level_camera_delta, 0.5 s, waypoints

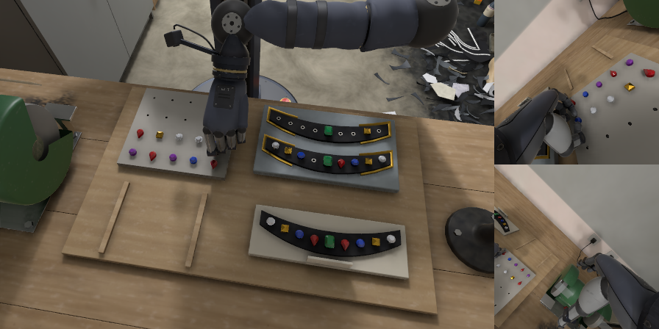R -326 242 410, 0 100 0, 0 0 -100, 96, tips 15 -12 123, 21 106 124, 4 106 125, -13 107 122, -28 104 102. L -56 559 367, -1 100 -4, 15 4 99, 5, tips 18 -33 107, 18 -62 108, 7 -44 74, -10 -40 66, -21 -39 59. Camera 585, 0 87 50, 100 0 0

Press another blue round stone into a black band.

R500500500 L500503500500500500495t500495500i501505500m500500500r500500500l500500500
